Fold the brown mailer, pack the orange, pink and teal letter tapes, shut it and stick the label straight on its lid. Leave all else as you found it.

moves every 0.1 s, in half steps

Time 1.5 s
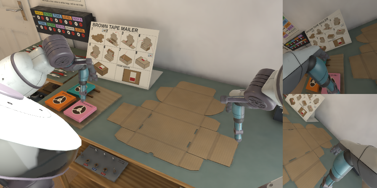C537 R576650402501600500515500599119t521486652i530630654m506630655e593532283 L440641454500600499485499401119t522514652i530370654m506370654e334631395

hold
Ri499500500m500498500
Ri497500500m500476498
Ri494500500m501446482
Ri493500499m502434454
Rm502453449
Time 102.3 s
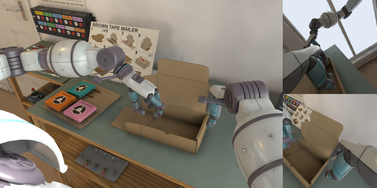C537 R554645405487598517522486597026t521526653i522591654m508554593e555606256 L501648411521596483419527552021t524471633i525414635m508445593e363612468

R449516533504514487500e502526525 L447520511494496489500t501499499i501507498m500500499
R453518534502516486500e502532533 L447520513494496489500t501500500i500501500m500501500
R460528529498516487500 L447518513496494489500t500497500i500501501m500500501
R467542525494518491500 L447518513496494489500t500495499i500503499m500500499
R474560520489520496500 L447520511496496489500t501489497i502510496m500500496e421512486
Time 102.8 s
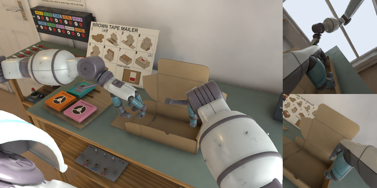C537 R544653413500599517535485592027t521525653i522591654m508554593e555617266 L487653414533592480420538546014t524467633i526419634m508446592e342619465

R481574515482520497500 L447520511494496489500t500499500i500499500m500500501
R488576510482518499500 L451520511494494491500m500500502
R490568508484514499500 L459524511495496493500
R495558503486508499500 L470526507497498493500
R498546502490504500500 L481530503
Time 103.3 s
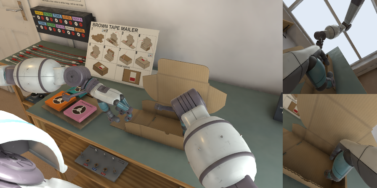C537 R541670414501600503547497588027t521525653i522591654m508554593e552629277 L476659417541589478422546542015t524467633i526416635m508446593e324622460

R500538500493502503500 L492532501
R502534500 L498534500500500500500
R502526500498500502500 L500536500
R500520500 L502536500e501510496
R500520500498500500500 L502534502
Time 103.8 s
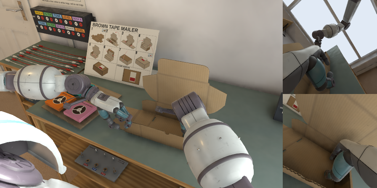C537 R541675414500600500547500588027t521525653i522591654m509554593e551631278 L476668417541589478422546542015t524467633i526416635m508446593e323626458

Rt501504500i501496500m500500499 L502532502
Rt501509499i501491499m500499496 L502526502
Rt501513498i501488498 L502516502
Rt501512498m500500496
Rt501509499i500496499m500500496
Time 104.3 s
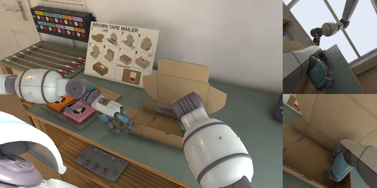C537 R541675414499600499547501588019t521528652i523580653m509554588e551631279 L475672416541589478422546542015t524467633i526416635m508446593e323629456

Rt501505500i499503501m500500496 L504502503
Rt501503500i499506501m500500496
Rt501502500i499507501m500500497
R502520502t501501500m500501499
Rt501500501i499507502m500501501
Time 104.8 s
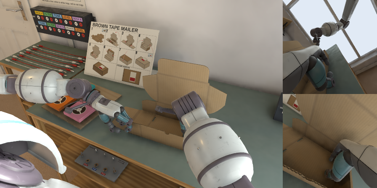C537 R541675414499600499547501588021t521527652i523583653m509554583e551631279 L476672417541589478422546542015t524467633i526416635m508446593e323629457

Rm500501503 L504502503
Rm500500504
Rt501500500i499506501m500500504
Rt501499500i499506501m500500503
Rm500500502
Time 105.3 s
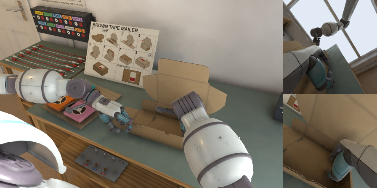C537 R541675414499600499547501588022t521527653i523583654m509554589e551631279 L476672417541589478422546542015t524467633i526416635m508446593e323629457

Ri499507501m500500502 L503502509
L506502534
R500522500m500500502 L510502559500500502500
R498524500 L525502565501500506500
L542500560500502510500e549490519
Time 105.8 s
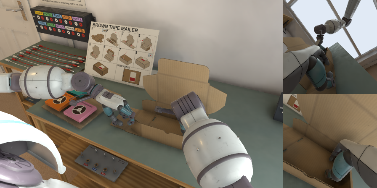C537 R541675414500600500547500588021t520528652i523585654m509554591e551631279 L479672428538590478421544542015t524467633i526416635m508446593e325629457

R498524500 L559500547500502512500e571488523
L567500533499502514500e581490523
Re501500496 L574500509498504514500e588492518
L573498491498504514500i499500501e589492514
L564500471496502511500e577492510
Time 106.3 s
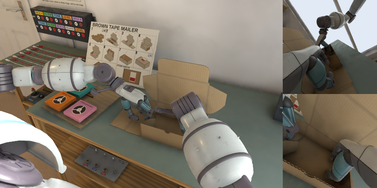C537 R541675414500600500548500588022t520528652i523585654m509554591e552630279 L496671431527593475418536544015t524467633i525417635m508446593e347627462

L555502457496502509500
L537502454497502506500
L522500457
L509502461
L507502463500500500500
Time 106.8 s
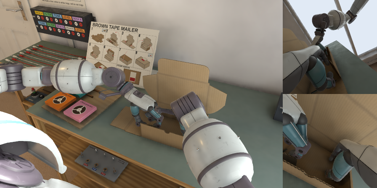C537 R541675414500600500548500588021t520528652i523585654m509554591e552631279 L502671419523593473417534544015t524467633i525417636m508446593e358627463

L504502478
L503496494i500499499
L502468511e501480508
L500440520e499464514
L492432531e487462516
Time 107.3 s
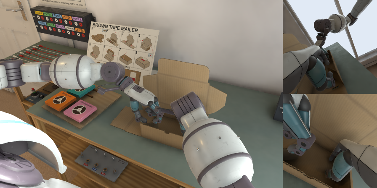C537 R541675414500600500548500588022t520528652i523585654m509554591e552630279 L503664419523593473417534544016t524467633i525416635m508446593e358623464

L479448537502498498500e472470511
L458472553507496497500e446478506
L442490565511496494500i500501500e424484503
L438502564511496494500e423490498
L448504554509496496500e436490496
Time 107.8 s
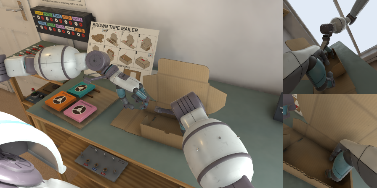C537 R541675414500600500548500588021t520528652i523586654m509554591e552631278 L489657434528594481417534544015t524467633i526416635m508446593e343618466

L467504539507498497500
L479504525
L489504514502500500500
L496504509
hold
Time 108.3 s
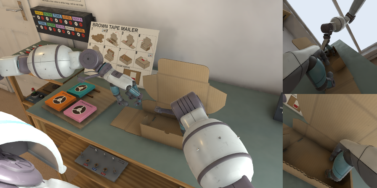C537 R541675414500600500548500588021t520528652i523586654m509554591e552631279 L485657439530594484417534545015t524467633i526417635m508446593e336617465

hold
hold
L489514541
L476530579
L476550587500500498500
L490566575502500498500e496524489
